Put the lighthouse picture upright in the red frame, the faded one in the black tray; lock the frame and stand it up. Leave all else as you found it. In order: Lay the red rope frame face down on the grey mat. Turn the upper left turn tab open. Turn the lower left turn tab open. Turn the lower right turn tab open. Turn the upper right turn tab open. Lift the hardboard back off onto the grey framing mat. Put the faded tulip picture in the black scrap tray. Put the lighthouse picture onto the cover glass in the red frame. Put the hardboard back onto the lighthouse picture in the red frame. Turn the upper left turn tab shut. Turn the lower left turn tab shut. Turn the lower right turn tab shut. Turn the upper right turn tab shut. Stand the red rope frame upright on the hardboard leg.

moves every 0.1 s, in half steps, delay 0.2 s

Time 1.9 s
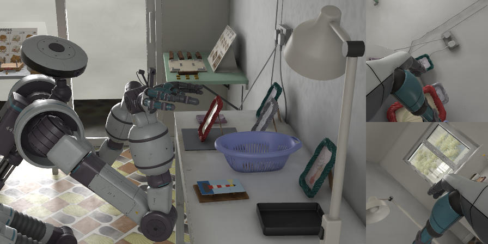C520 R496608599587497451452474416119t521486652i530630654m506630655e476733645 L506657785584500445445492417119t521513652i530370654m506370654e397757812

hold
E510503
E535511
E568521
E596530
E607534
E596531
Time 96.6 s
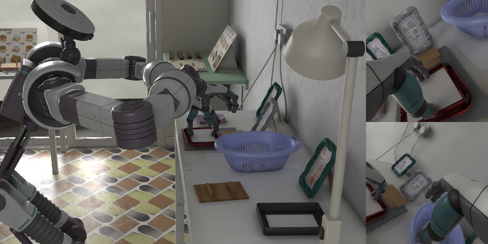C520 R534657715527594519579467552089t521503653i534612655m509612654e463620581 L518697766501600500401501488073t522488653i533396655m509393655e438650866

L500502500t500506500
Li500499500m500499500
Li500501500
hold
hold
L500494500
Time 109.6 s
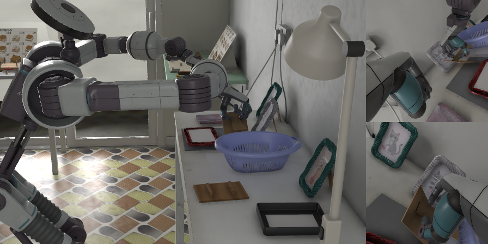C520 R555676763501600501600499507018t524531634i526583635m509555579e505614646 L528663822530594485416533542000t530445600i526440654m508446593e389628894

R424470504498498500500
R410494504498496500500e497490492 Le502500500
R409498502500496502500e495486495
R407500502500496502500
R409502502498496502500
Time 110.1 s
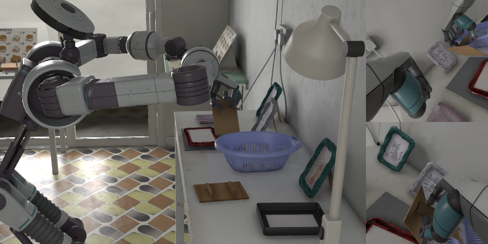C520 R538665762501600501600499509018t524531634i526583635m509555579e503608643 L528663822530594485416533542000t530445600i526440654m508446593e389628894

R419504502
R436514502498498502500e502494510
R464512501e501494506
R488504502e501496504
hold
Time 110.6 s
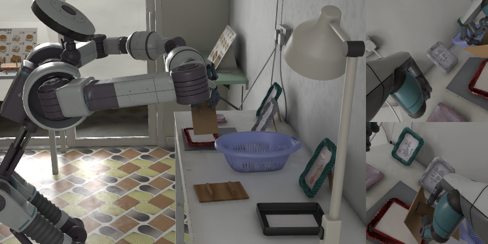C520 R519667762501600501599499512018t524531634i526583635m509555579e503607644 L528663822530594485416534542000t530445600i526440654m508446593e389627894

hold
hold
hold
hold
R500498500
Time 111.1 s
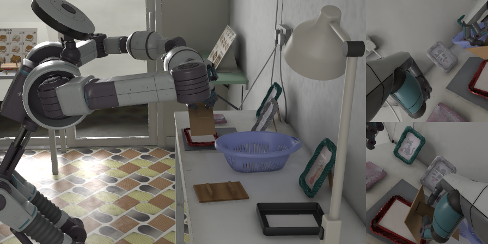C520 R518667762500600500599500512018t524531634i526583635m509555579e503607644 L528663822530594485416533542000t530445600i526440654m508446593e389628894

hold
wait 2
R504514501500502502500
R507530503500504502500
R507536505
R503530510
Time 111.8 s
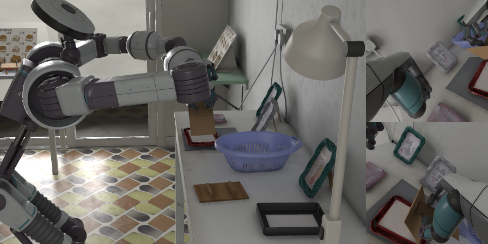C520 R519669762500600500599500511018t524531634i526583635m509555579e504609645 L528663822530594485416533542000t530445600i526440654m508446593e389628894

R498528514
R495532519
R495540523e508516527
R498546525e508518529
R497550523e508524527
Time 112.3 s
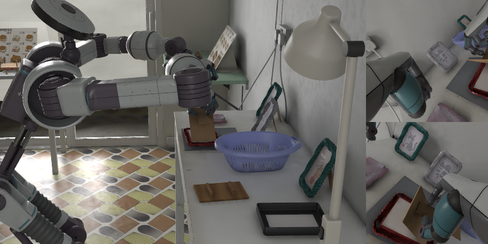C520 R519677766499600500600501510018t524531634i526583635m509555579e505614650 L528663822530594485416533542000t530445600i526440654m508446593e389627894

R498552516e507528519
R498546512e505526519
R497544509e504524514
R499538506e503520508
R501530504
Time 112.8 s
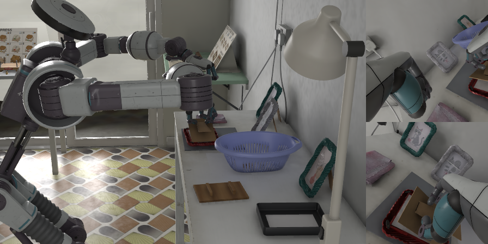C520 R518690771499600500600501510018t524531634i526583635m509555579e507620655 L528663822530594485416533542000t530445600i526440654m508446593e389628894

R498520502
hold
hold
hold
R502504500
